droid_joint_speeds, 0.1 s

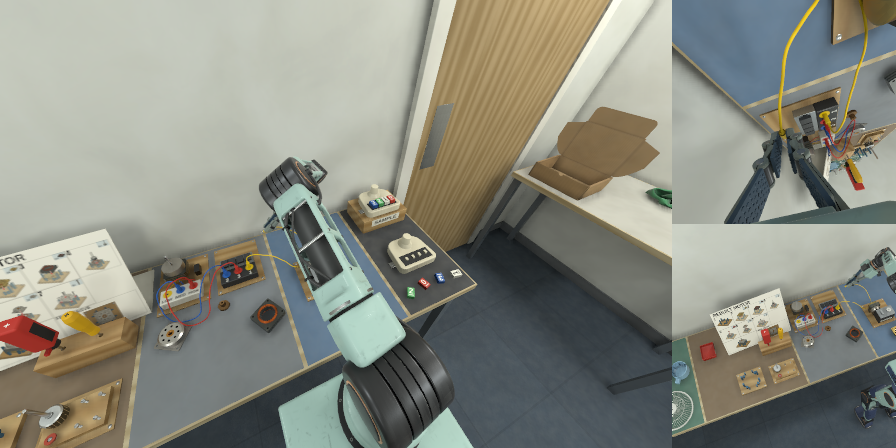R joints -8 71 -38 63 -98 -82 -129, 683 71 121, 10 68 -73, -99 13 -1, 10. Torso joints 438. Base. Camera -5 101 758, 65 -30 -70, -41 -91 0

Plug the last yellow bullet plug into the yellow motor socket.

[-0.82, -0.34, -0.63, -0.05, -0.63, -0.20, 0.11, 1.00, 0.004, 0.000, 0.000, 0.00]
